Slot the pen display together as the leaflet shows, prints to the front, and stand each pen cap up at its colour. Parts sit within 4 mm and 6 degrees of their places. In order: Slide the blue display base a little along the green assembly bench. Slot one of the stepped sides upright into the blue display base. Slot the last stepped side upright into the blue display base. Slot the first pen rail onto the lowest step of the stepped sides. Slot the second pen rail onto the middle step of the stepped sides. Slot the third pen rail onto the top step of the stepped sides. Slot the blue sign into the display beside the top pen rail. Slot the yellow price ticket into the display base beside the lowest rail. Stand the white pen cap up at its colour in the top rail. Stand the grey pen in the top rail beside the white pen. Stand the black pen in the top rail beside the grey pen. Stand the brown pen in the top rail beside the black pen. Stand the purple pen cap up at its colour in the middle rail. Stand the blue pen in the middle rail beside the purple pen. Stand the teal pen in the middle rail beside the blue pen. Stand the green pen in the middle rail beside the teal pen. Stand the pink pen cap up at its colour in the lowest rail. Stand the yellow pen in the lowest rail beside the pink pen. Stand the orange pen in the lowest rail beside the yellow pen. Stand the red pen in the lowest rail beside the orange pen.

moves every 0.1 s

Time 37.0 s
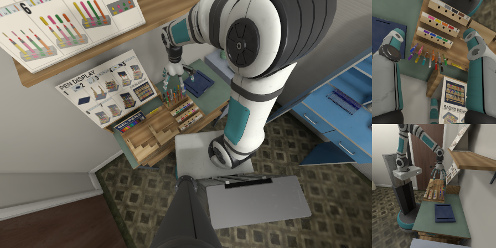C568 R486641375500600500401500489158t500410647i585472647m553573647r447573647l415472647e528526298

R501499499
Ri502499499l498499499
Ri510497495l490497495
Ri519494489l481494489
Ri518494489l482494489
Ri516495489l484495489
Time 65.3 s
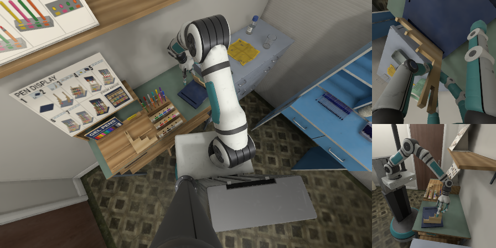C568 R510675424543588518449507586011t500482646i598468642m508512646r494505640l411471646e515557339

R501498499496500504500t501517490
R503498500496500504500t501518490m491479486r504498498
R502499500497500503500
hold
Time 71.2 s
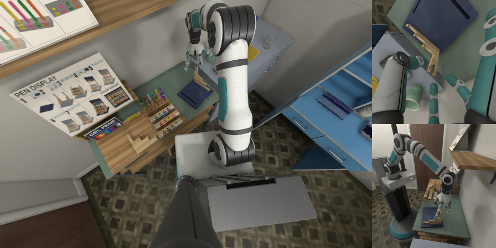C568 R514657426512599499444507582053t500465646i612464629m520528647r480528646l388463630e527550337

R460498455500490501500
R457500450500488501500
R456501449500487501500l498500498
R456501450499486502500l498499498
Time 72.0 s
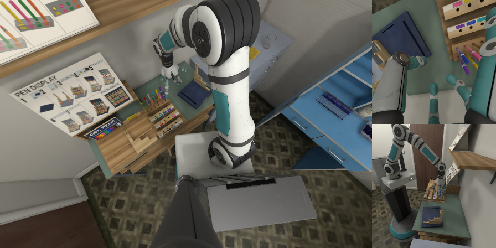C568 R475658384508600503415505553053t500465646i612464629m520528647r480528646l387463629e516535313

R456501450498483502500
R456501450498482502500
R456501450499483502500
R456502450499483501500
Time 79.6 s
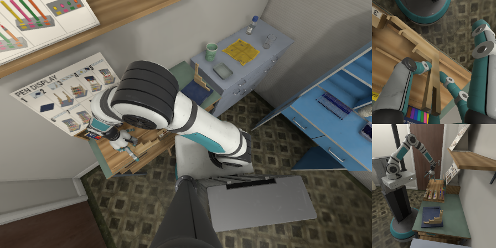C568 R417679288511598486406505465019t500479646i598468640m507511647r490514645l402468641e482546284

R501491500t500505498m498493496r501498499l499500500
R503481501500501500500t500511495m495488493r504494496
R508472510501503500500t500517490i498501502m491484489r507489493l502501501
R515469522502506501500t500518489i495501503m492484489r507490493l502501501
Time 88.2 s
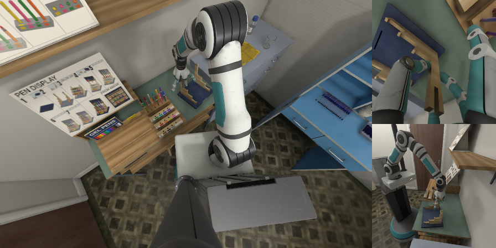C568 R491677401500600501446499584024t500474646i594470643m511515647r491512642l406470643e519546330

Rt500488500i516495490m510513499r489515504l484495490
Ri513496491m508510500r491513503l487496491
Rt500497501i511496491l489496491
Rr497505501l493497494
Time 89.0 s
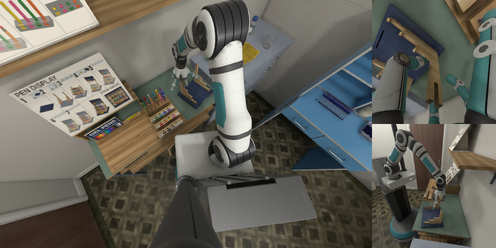C568 R491674401500600501446499584052t500466646i610464632m520528646r481527646l388463630e520545329

R501473499
R501468499
R501466499
R501467498
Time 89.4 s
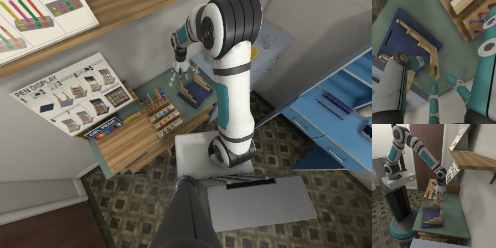C568 R491661401500600501446499584052t500466646i612464629m520528646r481527646l389464631e522540324

R496472488
R490477476499499500500
R482484460
R477491447499498500500
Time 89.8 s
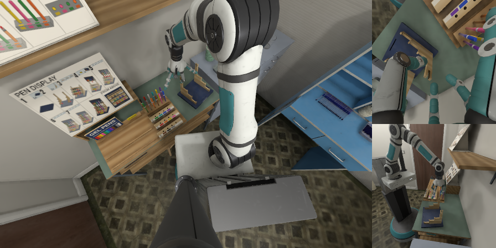C568 R485653388500600501445499583052t500466646i612463629m520528646r481527646l389464631e523534314

R475496441l498499498
R474499440500498500500
R474505441499497501500
R475512442499497501500l499500499
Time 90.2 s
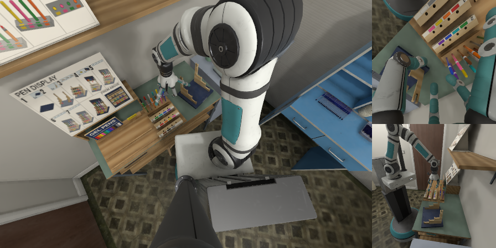C568 R473654363500600501441500581052t500466646i612463629m520528646r481527646l387463629e522528301

R477524447499498500500
R480537454499498500500
R485549465499498501500
R490556476499498501500
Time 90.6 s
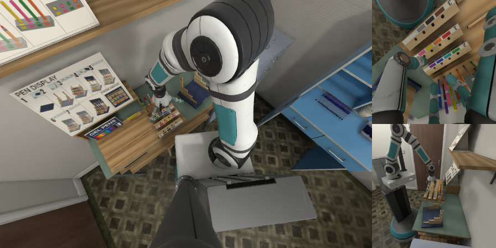C568 R465671345500600500439500579052t500466646i612463629m520528646r481527646l389464631e515530300

R495555486
R498548493
R501535497
R502522498
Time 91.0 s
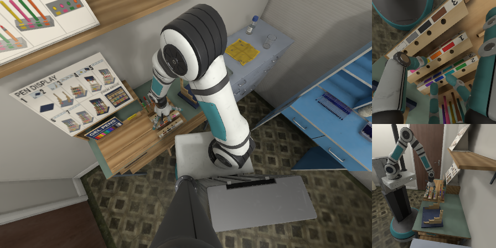C568 R464690342500600499439501579052t500466646i612463629m520528646r481527646l389464631e503538308

R502510499
hold
hold
R501499499
R501500499
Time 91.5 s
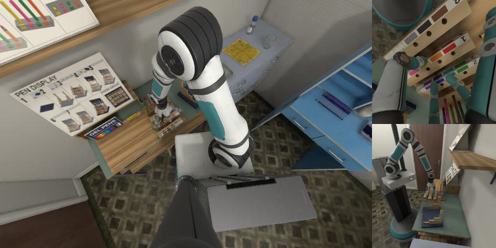C568 R464692342500600500439500579052t500466646i612463629m520528646r481527646l389464631e501540310

R501505499
R501510500
R500515500
R501519500
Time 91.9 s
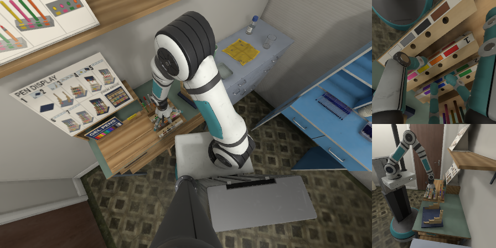C568 R464697342500600499439500579052t500466646i612463629m520528646r481527646l389464631e499543312

R501516500
R501511500
R501505499
hold
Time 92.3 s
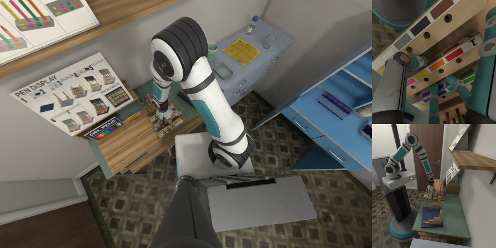C568 R464702342500600499439500579051t500466646i612463629m520527646r481527646l389464631e496546315

hold
Rt500503500m499498500r501498500
Rt500504500m498497500r502497500
Rt500504500r502497500
Rt500504500m498497500r502497500
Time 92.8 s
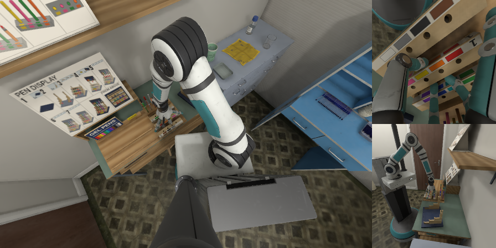C568 R464702342500600499439500579045t500469647i612463629m518525646r482524646l389464631e496546315

Rt500499500m498497500r502497500
Rm498497500r502497500
Rt500501500m501500500r500499500
Rt500507498i499500502m498497498r502497498l499500499
Rt500512496i495502504m496494497r505494497l502501502
Rt500514494i494502505m493491495r507491495l506502505
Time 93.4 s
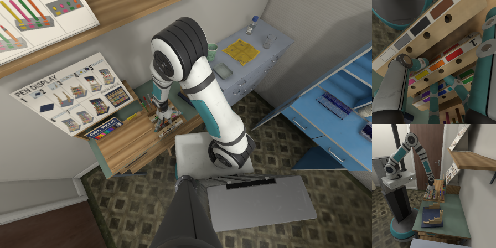C568 R464702342500600499439500579041t500471646i612464630m516523646r484523646l390464632e496546315

R501494499i492503507m494491496l507502506
R501485499i494502504r505490496l507502506
R504475499t500513495i497501502r504490496l506502505
R508468498i498500501r503490496
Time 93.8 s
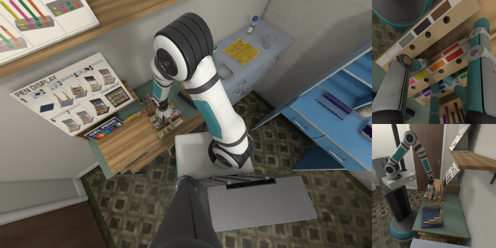C568 R465696342500600500439500579039t500471646i599468640m515522645r486522646l397467638e499543312

R520466503500499500500m497491497
R537468513500498500500
R549475524500497500500
R554484532500496500500
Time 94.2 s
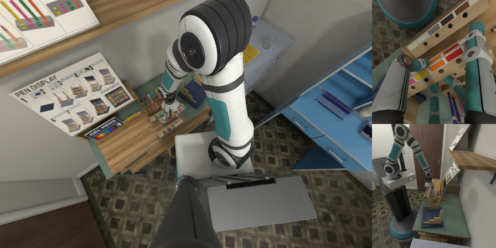C568 R475684346499600500437500578039t500471647i596468642m515522646r486522646l401468640e513533308

R555491537500496500500
R554495540500496499500
R553497542500496499500
R553500542501496499500
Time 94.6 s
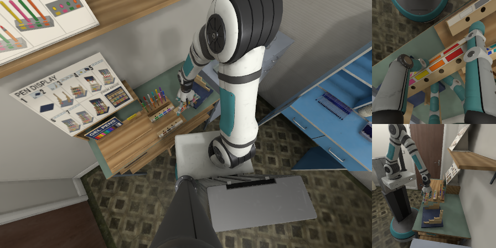C568 R501681365499600499432500573039t500471647i596468643m515522646r486522646l401468641e524533314

R552502544501496499500t500513494i504499498m498490496r502490496
R551504544500496499500
R545507544501496499500
R536511542501497499500
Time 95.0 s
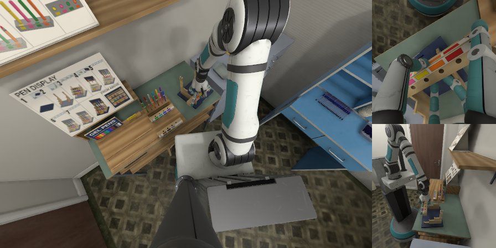C568 R522683384499600499427500569039t500471647i599468641m515522646r485522646l401468641e533538325

R522515533i499501500
R508517519501499500500
R501513508501499500500i497501501r502490496
Ri495501503
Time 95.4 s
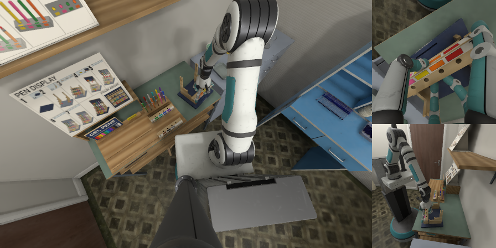C568 R527689393499600499426500567039t500471647i597469641m515522646r485522646l401468641e535545333

Ri494502503r501489496
hold
hold
R500500500i497501501m499490496
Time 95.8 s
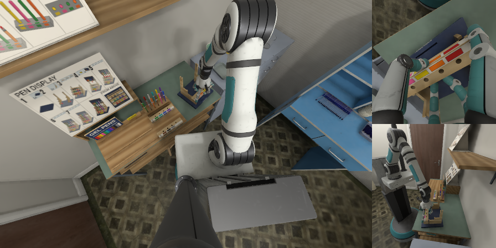C568 R527690394499600500426500567039t500471647i592470644m515522646r485522646l401468641e535545333

R499502501499500499500
R498504501
R498504501499500499500
R499503500
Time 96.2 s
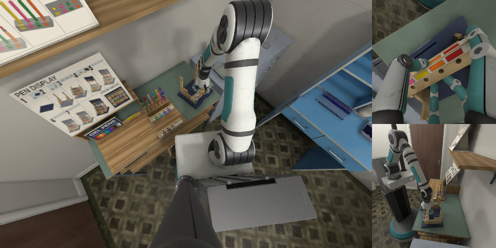C568 R526692394501600498426502567039t500471647i590470644m515522646r485522646l401468641e534547335

R500504499
R500505499
R500504500
R501504500
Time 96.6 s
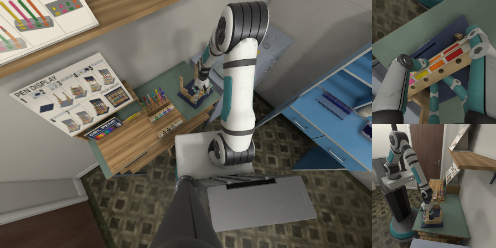C568 R526694394501600498426502567039t500471647i590469644m515522645r485522646l401468641e533548336

R501504500t500515493m500490497
R501505499
R501504499
R501502499
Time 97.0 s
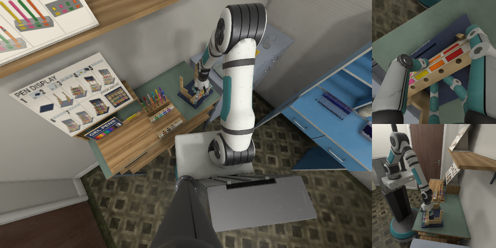C568 R526696395501600498426502567039t500471647i590469644m515522646r485522646l401468641e533550338

R501499499r500490497
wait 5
Rt500511495m499493498r501493498
Rt500504498i500501500m500497499r500497499l499500500
Rt500499500i501500500m501500500r499500500
R501499499i501500500m501500500r499501500
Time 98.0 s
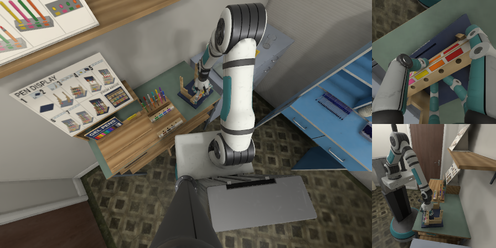C568 R526696395501600498426502567040t500470647i590469644m515522646r485522646l401468641e533550338

Rt500499500i499500500m501501500l501500501
R501499499i499500500m501501500r499501500
Rt500497500m502502500r498502500
Rt500497500i500501500m503503500r497503500l499500500
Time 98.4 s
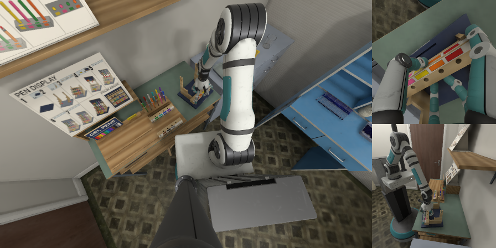C568 R526696394501600498426502567045t500468647i590469644m516524646r483524646l402468641e533550338

Rm502502500r498502500l499500500
hold
hold
hold
R500497499
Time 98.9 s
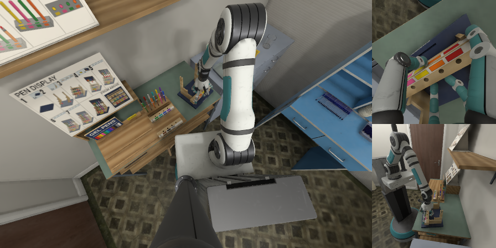C568 R526696394501600498426502567049t500466647i590469644m518526646r482526646l401468641e533550338

R501489499l501500501
R501481497
R502478485500501501500i506499498r499501500l497499498
R499478471501502501500i514496492m501501500l492498494
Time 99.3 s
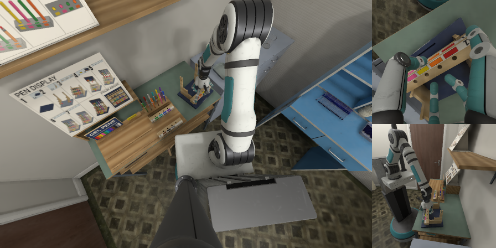C568 R526691393501600498426502567049t500466647i590470644m518526646r482526646l401468641e534545333

R481482464501502501500i514496492m502501500l494498495
R460487463501503502500i513496491r499501500l491497492
R447492467502504502500i511497492
R443495471502504502500i508498493l493498494
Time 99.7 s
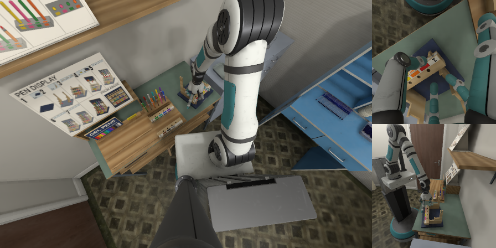C568 R511684377499600501429498571051t500466647i607465634m520527646r481527646l396466637e528537321

R441498474502504503500
R441499476502504503500i502500498l496499496
R441500476502504503500i502499498
R440501477503504504500i502499498l497499497
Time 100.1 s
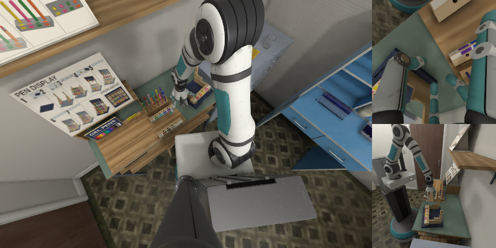C568 R485683367496600505434494575052t500466647i609465633m520527646r480527646l394466636e517536315

R440503477503504503500i502499498
R442505478502503503500i504499496
R448510480501503503500i504499496
R458514484501502502500
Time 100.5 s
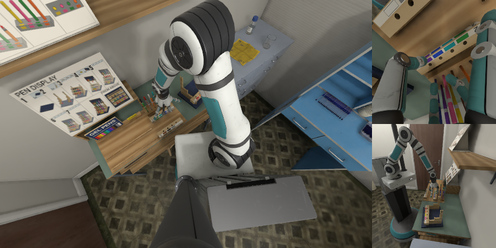C568 R461686358493599509438489578052t500466647i609465633m520527646r480527646l395466636e505539312

R475516490i502499498
R491515496
R499509499
Ri504499496
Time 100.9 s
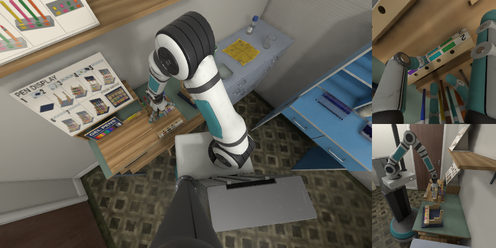C568 R454692355493599509439488578052t500466647i609464633m520527646r480527646l395466636e499543313

R501500499
hold
R501500499i502499498
R501504500
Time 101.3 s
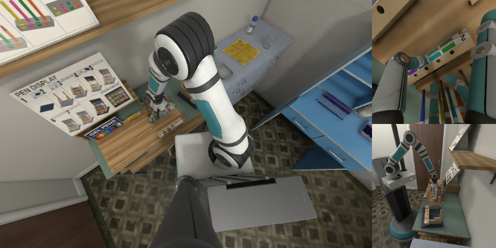C568 R454693355492599509439488578052t500466647i609465633m520527646r480527646l395466636e499544313

R502510500
R502516500i504499496
R501518499
R501516499
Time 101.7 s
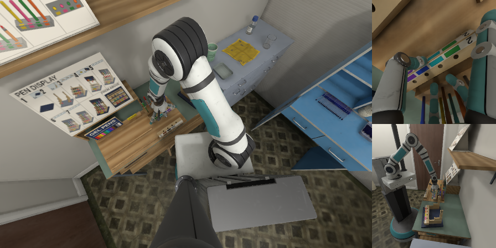C568 R454699355493599509439488578052t500466647i609464633m520527646r480527646l395466636e496548316

R501511499501501501500i502499498
R502505499
R502501499500500500500
R501499499i504499496
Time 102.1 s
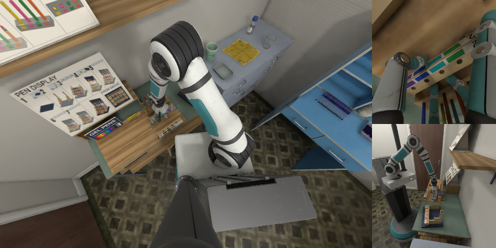C568 R454702355492599510439488579052t500466647i609464633m520527646r480527646l395466636e494550317

hold
Rt500503500r500499501l492497493
Rt500506500m498497501r502497501
Rr503496500
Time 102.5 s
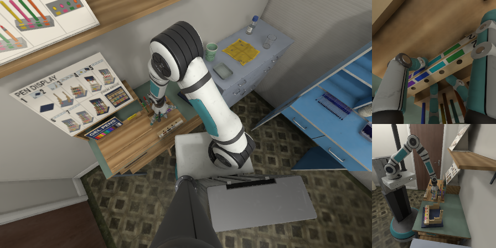C568 R454702355492599509439488579048t500469647i609465633m519526647r481526647l390464631e494550317

Rt500506500r504495500
Rt500500499m497496500r504495500
Rm496495499r500499499
Rt500505498m498497498r502497498
Rt500512496i501500499m497495497r503494497l502501502
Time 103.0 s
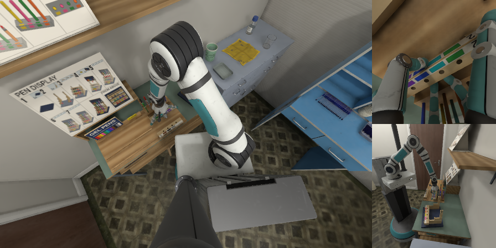C568 R454702355492599509439488579043t500469647i609465633m516523647r483523647l387463629e494550317

Rt500517494i498501502m496492496r506491496l505502505
Rt500516493i495502504m495490495r506489495l507503506
R501497499i495502504r505489495l507502506
R503490497t500514494i495501504l506502505
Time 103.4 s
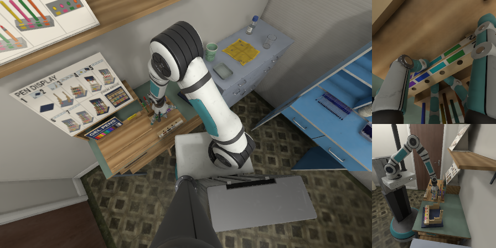C568 R454702355492599509439488579040t500472647i604466637m516523646r485524646l394465635e494550317

R506482495i494502504l506502505
R509476492m496490496r504489495
R512472491
R522470491i496501502r503489496
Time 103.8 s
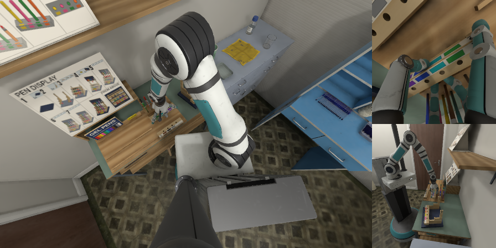C568 R457693352492599510439487579040t500472647i598468641m516523646r485523646l399467639e500542312

R534470494500499500500i496501503l501500501
R546474505500498500500i495501503m497490496
R553479516500497500500
R555486525500496500500i501500499
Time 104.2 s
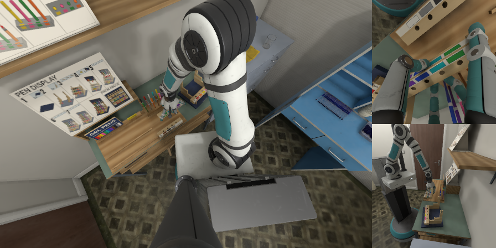C568 R475682355491599510437487577040t500472647i594469644m516523646r484523646l401468641e515533308

R555491531500496499500i501500499r503489495
R553495535500496499500i500501500
R551497538500496499500
R550499540500496499500i497501501m498489496r503489496
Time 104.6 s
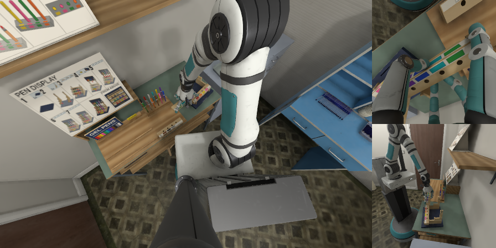C568 R498680369491599509432487573040t500472647i594470643m516523646r484523646l402468641e526532313

R549500542500496499500
R546500545501496499500
R541500547501496500500t500515493i497501501r502488496
R527501546
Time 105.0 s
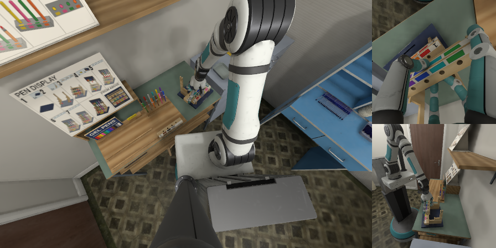C568 R517680388490599508428487568040t500472647i591470644m516523646r484523646l402468641e534537322

R513502541500499499500
R501505527
R497507513501499499500
R497504504
